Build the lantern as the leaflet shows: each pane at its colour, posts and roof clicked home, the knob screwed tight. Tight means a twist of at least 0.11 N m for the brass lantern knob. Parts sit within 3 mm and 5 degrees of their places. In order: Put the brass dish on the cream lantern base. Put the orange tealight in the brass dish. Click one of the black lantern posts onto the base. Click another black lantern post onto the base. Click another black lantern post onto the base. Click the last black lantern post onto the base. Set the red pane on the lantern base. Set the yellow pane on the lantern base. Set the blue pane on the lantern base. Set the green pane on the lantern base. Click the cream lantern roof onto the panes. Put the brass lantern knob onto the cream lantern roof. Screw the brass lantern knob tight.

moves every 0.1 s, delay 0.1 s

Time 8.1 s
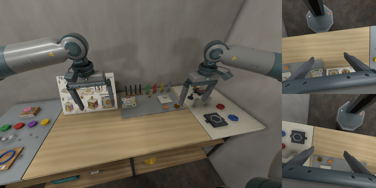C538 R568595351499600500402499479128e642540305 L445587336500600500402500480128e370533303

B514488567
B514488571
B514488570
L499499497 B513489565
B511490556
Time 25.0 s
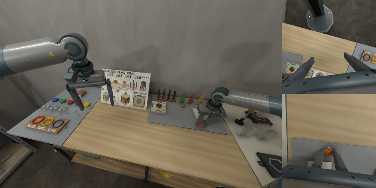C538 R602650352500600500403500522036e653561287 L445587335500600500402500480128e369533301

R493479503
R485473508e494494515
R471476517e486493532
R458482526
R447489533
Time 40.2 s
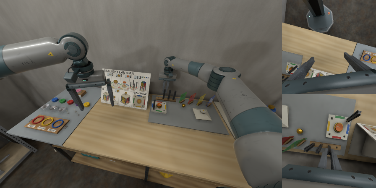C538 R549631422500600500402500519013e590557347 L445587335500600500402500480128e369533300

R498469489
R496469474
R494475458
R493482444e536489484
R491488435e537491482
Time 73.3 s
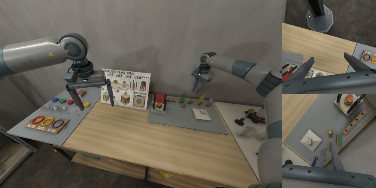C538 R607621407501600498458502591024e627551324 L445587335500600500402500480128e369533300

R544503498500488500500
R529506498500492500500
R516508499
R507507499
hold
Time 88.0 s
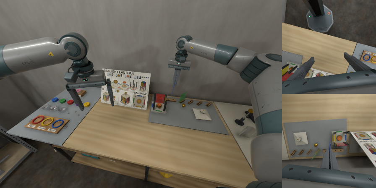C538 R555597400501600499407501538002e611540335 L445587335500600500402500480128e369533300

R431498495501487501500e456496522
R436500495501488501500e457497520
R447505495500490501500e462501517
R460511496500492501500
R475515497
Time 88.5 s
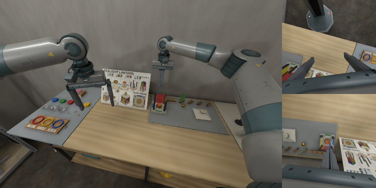C538 R529598398500600500402500522002e596538343 L445587335500600500402500480128e369533300

R487515498
R495510499
hold
hold
hold
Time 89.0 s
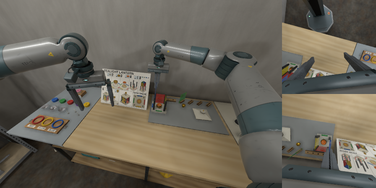C538 R524602398500600500402500519002e592540345 L445587335500600500402500480128e369533300

hold
R500501498
R501504498
R501506498
R500507499
R500508499
R500508499
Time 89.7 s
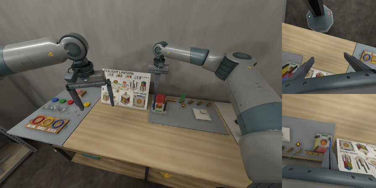C538 R525604398500600500402500519002e592542345 L445587335500600500402500480128e369533300

R500506498
hold
hold
hold
hold
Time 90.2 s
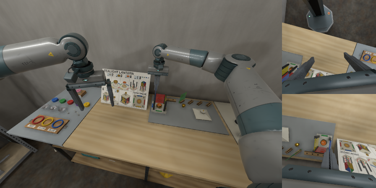C538 R525607398500600500402500519002e592543345 L445587335500600500402500480128e369533300

R499504499
R499510499
R499521499
R500530499
R500538499
R500542499
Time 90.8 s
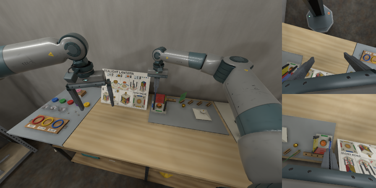C538 R525614398500600500402500519002e592547346 L445587335500600500402500480128e369533300

R500539499
R500533499
R499524499
R499518498500500500516
hold
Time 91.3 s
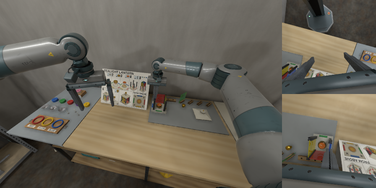C538 R525627398500600500402500519002e593554346 L445587335500600500402500480128e369533300

hold
R500501499
R500499499
R501494499
R500487499e498491500
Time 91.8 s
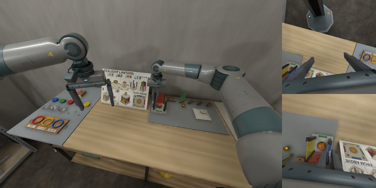C538 R525630398500600500402500519018e592555346 L445587335500600500402500480128e369533300

R501475499
R503467499
R508466501501502499500
R515473502500505499503
R527483506500510499500
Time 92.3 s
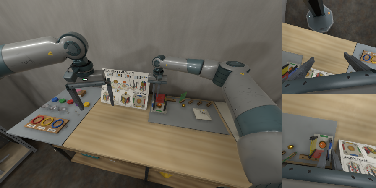C538 R526621398500600500402500519018e593549345 L445587335500600500402500480128e369533300

R541491510500514500500
R554495514500518500500
R565497516500522500500
R570499517500524499500
R572500517499525499503
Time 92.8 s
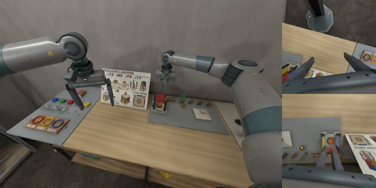C538 R542617403500600500408500538021e602548342 L445587335500600500402500480128e369533300

R572503517499525499500e522501487
R572504517500524499500e520502488
R570506517500524499500
R566507515500523499500
R556509513500520499500
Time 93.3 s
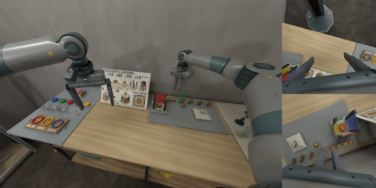C538 R570618410500600499426501567024e612549336 L445587335500600500402500480128e369533300

R544509510500516499503
R528510506
R516510503
R507508500
R502504499501501499500
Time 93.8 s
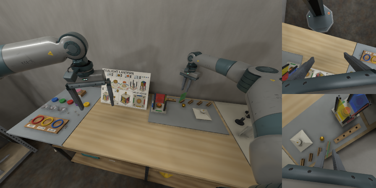C538 R587622414501600498441502581027e614551334 L445587335500600500402500480128e369533300

R500500499
hold
hold
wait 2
R499503499500501500500
R500508498500503500500
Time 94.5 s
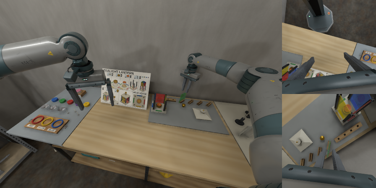C538 R588624414501600498442502581027e615552334 L445587335500600500402500480128e369533300

R500516498
R501521498
R500522498
R500519499
R499512498
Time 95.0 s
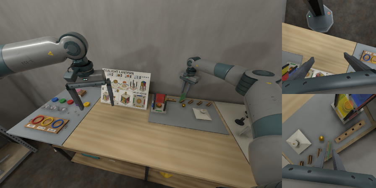C538 R589631414501600498444502583027e615555334 L445587335500600500402500480128e369533300

hold
hold
R499498499500500500473
hold
R499498499
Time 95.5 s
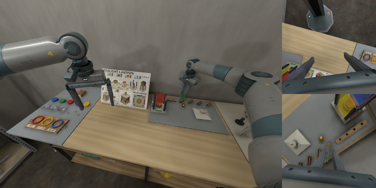C538 R589633414501600498444502583012e615557334 L445587335500600500402500480128e369533300

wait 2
R499494499
R499488499
R499477498
R497468498
R494466496501502500500
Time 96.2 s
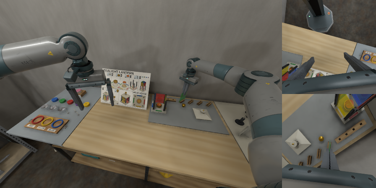C538 R589631414501600498444503583002e614555335 L445587335500600500402500480128e369533300

R489467493501505500500
R480469488500509500500
R471468484500513500500e498484500
R461465479500517500500e496480501
R454462475500520500500
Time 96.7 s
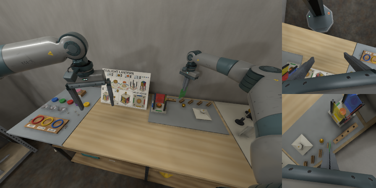C538 R582617411501600499453502588002e616548333 L445587335500600500402500480128e369533300

R450461472501522500500
R447463471500523501500
R445468470500523501500
R443474469500523501500
R440481468501523500500
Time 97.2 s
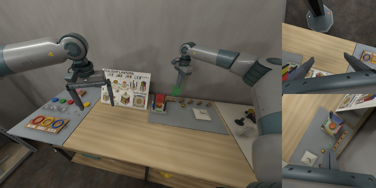C538 R564605402501600499478501598002e614542334 L445587335500600500402500480128e369533300

R440487468501523500500
R443492469500521500500
R449494472500519501500e478491511
R459498478500515501500
R470502483500512501500
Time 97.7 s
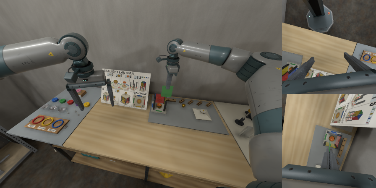C538 R541599390501600500508500600002e608538337 L445587335500600500402500480128e369533300

R481507489
R489510493
R495508496
hold
hold
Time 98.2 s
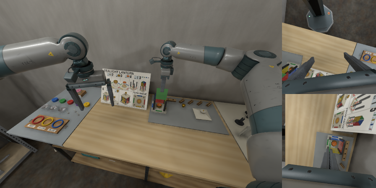C538 R533602386500600500519500598002e604538339 L445587335500600500402500480128e369533300

hold
hold
R500501499
R499504499
R499506499
R499507499
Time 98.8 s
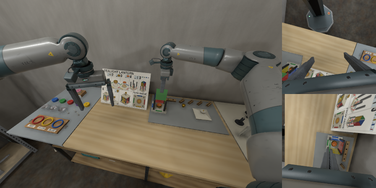C538 R533603386500600500519500598002e604539339 L445587335500600500402500480128e369533300

R500508499
R500509499
hold
hold
hold
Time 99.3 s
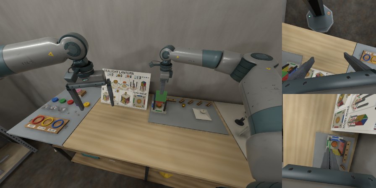C538 R533607386500600500519500598002e604540339 L445587335500600500402500480128e369533300

hold
R500504498
R500510498
R500521498
R500530499
R500538499
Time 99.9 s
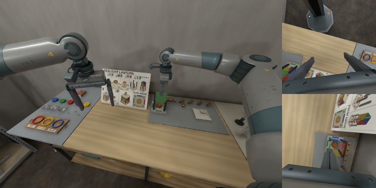C538 R533611386500600500519500598002e605542339 L445587335500600500402500480128e369533300

R500542499
R500539499
R499533498e497516503
R500524498e496510503
R499517498501500500516
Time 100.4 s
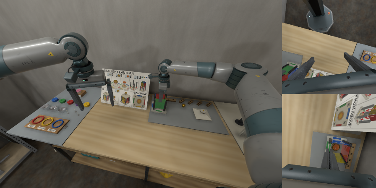C538 R533626386500600500519500598002e604550340 L445587335500600500402500480128e369533300

R500510499
hold
hold
hold
R500494499
R500488498
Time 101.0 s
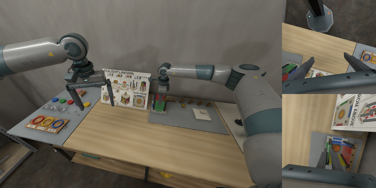C538 R533630386500600500519500598018e604551341 L445587335500600500402500480128e369533300

R502477498
R505469498500500500505
R517470497
R531477495500500500505
R547488493
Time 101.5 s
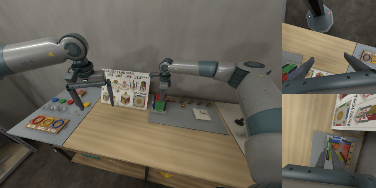C538 R535622386500600500519500598023e606548339 L445587335500600500402500480128e369533300

R559497492500499500505
R566504491
R569509491500499500505e543506467
R569512491
R568514491499499500505
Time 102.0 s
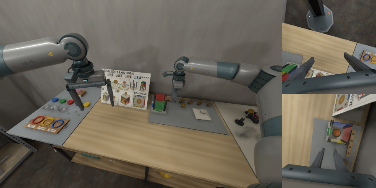C538 R557621383500600501518500598038e623549328 L445587335500600500402500480128e369533300

R568515490
R569515490500499499505
R569514490500499499500
R569514490500499499505
R568514491e523506469
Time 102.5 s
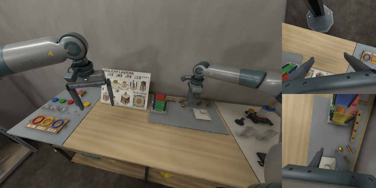C538 R584627380500600500516500599048e638552313 L445587335500600500402500480128e369533300

R566514491500499499505
R559514492
R550514492
R534513495
R519512497
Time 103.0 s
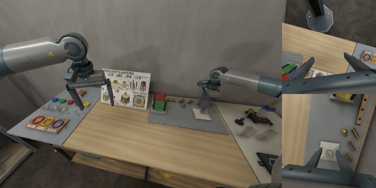C538 R610633377500600500515500599058e646555301 L445587335500600500402500480128e368533301

R508509498
hold
hold
hold
hold
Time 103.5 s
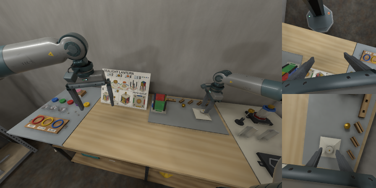C538 R615637376500600500515500599058e648556298 L445587335500600500402500480128e368533300

R500502500
R501506501
R501514501
R500520500
R500520499
R499516499
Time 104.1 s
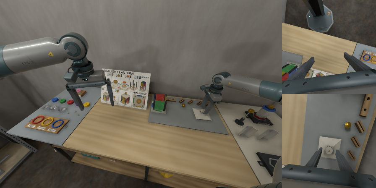C538 R615641377500600500515500599058e647557299 L445587335500600500402500480128e369533301

R500510498
R499504499
hold
R499499499500500500460
R499499499500500500460
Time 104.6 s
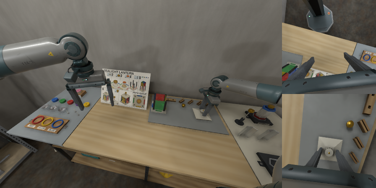C538 R615645377500600500515500599058e647559300 L445587335500600500402500480128e368533300

R499499499500500500460
R499498499500500500490
R499498499500500500490
R499494499500500500490
R499488499
R497480499
R494474500501499500500
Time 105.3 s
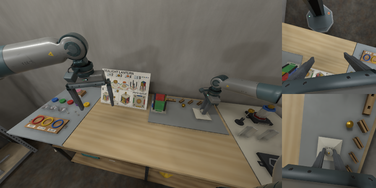C538 R615644377500600500515500599032e647558300 L445587335500600500402500480128e368533300

R489473501501495500500
R483474503500489500500
R474476505500483500500e490491515
R465476507500479500500
R459476508500477500500
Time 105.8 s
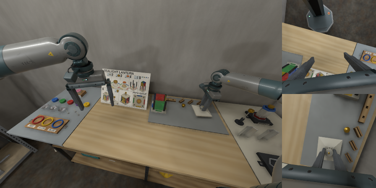C538 R609634378500600500503500600032e645555302 L445587335500600500402500480128e368533301

R456476509500476500500
R455476509500475500500
R455476509500475500500
R456476509500475500500
R455475509500475500500
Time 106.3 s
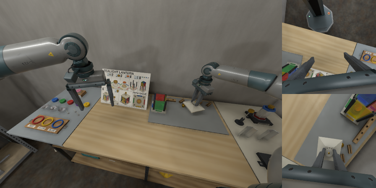C538 R594626382500600500473500596032e640553310 L445587335500600500402500480128e369533300

R455476509500475500500e474488529
R455476509500475500500e473486528
R455477509500475500500
R455479509500475500500
R454482509500475500500
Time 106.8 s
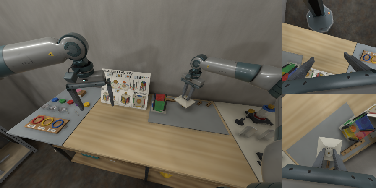C538 R576617386500600500442500581032e631548320 L445587335500600500402500480128e369533300

R453485509500475500500
R452488510500476500500
R451491510500476500500
R450493510501475500500
R450494510501475500500
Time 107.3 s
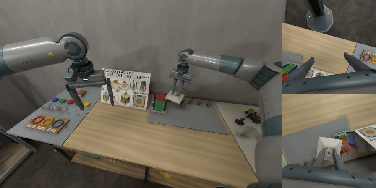C538 R558611391500600500418500557032e619545331 L445587335500600500402500480128e369533300

R452494510501476501500
R454495509500477501500e462496522
R463498507500481500500
R472502505500485500500
R483507503
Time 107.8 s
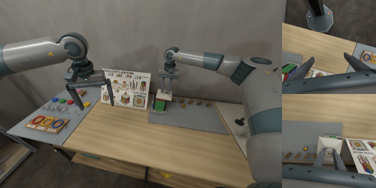C538 R540610395500600500404500527032e605544339 L445587335500600500402500480128e369533300

R490509501
R496508500
hold
hold
hold
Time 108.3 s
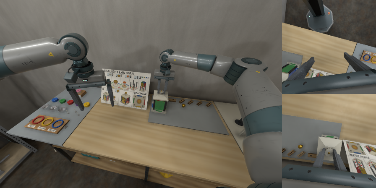C538 R535614396500600500402500520032e601545341 L445587335500600500402500480128e369533300

hold
R499501498
R499505498
R500507498
R500508498
R500509498
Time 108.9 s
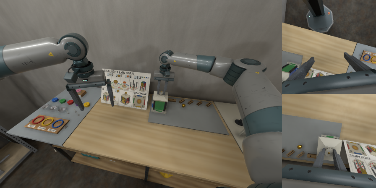C538 R535616396500600500402500520032e601546342 L445587335500600500402500480128e369533300

R500510498
R500512499
R500513499
R499513499
R500516499
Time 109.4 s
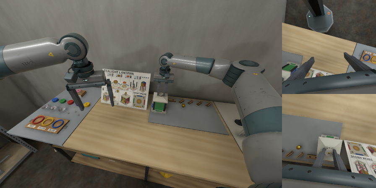C538 R535619396500600500402500520032e601548342 L445587335500600500402500480128e369533301

R500516499500500500500
R500515499
R500511498
R500505498
R500501498
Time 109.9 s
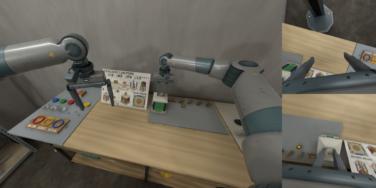C538 R535618397500600501402500520032e601548343 L445587336500600500402500480128e369533301

R500498498
R500497498
hold
hold
hold
hold
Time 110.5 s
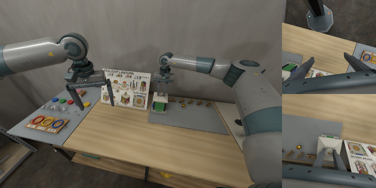C538 R535618396500600500402500520032e602548341 L445587335500600500402500480128e369533300

hold
R500497498
hold
hold
hold
hold
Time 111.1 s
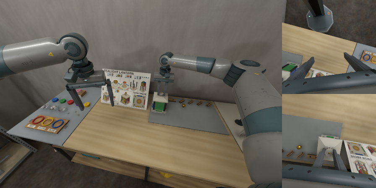C538 R535618396500600500402500520032e602548341 L445587335500600500402500480128e369533300

R500495499
R499491499
R499487499
R499487499
R500490498
hold
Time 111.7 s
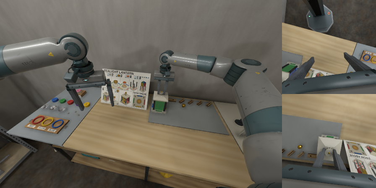C538 R535615396500600500402500520032e602546341 L445587335500600500402500480128e369533300

hold
R500498499
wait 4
R499499499
hold
hold
R500503499
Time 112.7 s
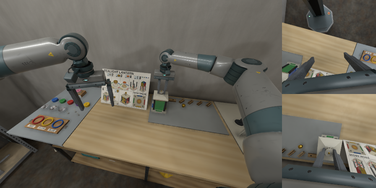C538 R535614396500600500402500520032e602546341 L445587335500600500402500480128e369533300

R500507499501500500500
R500509499
R500509499
R500509499
R500510499
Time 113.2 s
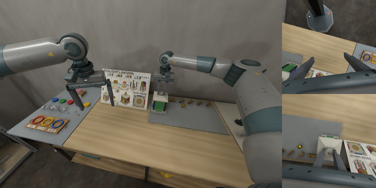C538 R535617396500600501402500520032e602547341 L445587335500600500402500480128e369533300

R500512499
R499513499
R499516499
R500519499
R500520499
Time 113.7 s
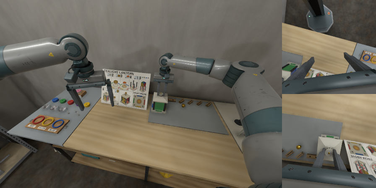C538 R535619397500600502402500520032e602549343 L445587335500600500402500480128e369533301

R500519499
R500513499e498503501
R500506499
R500501499
R500497499
